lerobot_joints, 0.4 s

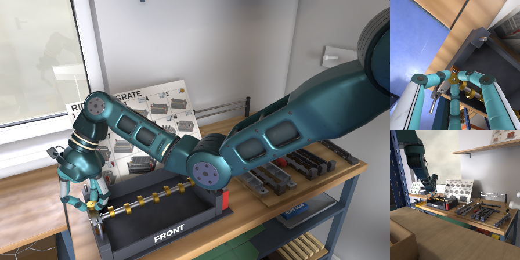R joints -57 42 72 33 -90 130, 325 489 108, 0 0 -100, 41 -91 0, 19, tips 0 -19 152, 14 8 151, -16 9 152. Torso joints 660. Base. Camera -205 324 562, 87 -15 -46, -18 -98 -1
{"j1.pos": -57.1, "j2.pos": 41.8, "j3.pos": 72.5, "j4.pos": 32.7, "j5.pos": -90.2, "j6.pos": 130.0, "grip.pos": 13, "thumb_x.pos": 0.0, "thumb_y.pos": -19.4, "thumb_z.pos": 152.0, "index_x.pos": 13.6, "index_y.pos": 7.9, "index_z.pos": 150.8, "middle_x.pos": -16.2, "middle_y.pos": 9.3, "middle_z.pos": 151.5, "t1.pos": 659.6, "forward.pos": 0.0, "left.pos": 0.0, "turn_left.pos": 0.0}

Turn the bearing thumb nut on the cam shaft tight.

{"j1.pos": -61.8, "j2.pos": 36.9, "j3.pos": 82.3, "j4.pos": 8.1, "j5.pos": -79.9, "j6.pos": 168.8, "grip.pos": 15, "thumb_x.pos": 0.0, "thumb_y.pos": -20.8, "thumb_z.pos": 151.9, "index_x.pos": 14.6, "index_y.pos": 8.3, "index_z.pos": 150.8, "middle_x.pos": -17.2, "middle_y.pos": 9.3, "middle_z.pos": 151.5, "t1.pos": 659.7, "forward.pos": 0.0, "left.pos": 0.0, "turn_left.pos": 0.0}
